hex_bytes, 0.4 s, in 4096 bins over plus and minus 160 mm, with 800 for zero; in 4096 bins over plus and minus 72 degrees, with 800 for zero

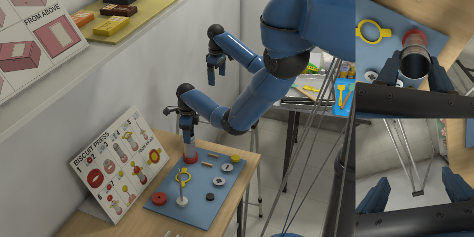R 113 895 1599, 0 100 0, -53 0 -85, 94. L -32 1026 1334, -1 100 0, 27 0 96, 50. Base. Camera 1165, -4 57 82, 100 8 0

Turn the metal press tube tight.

8008008008008008000007FE8008067FC806ADE903800800800
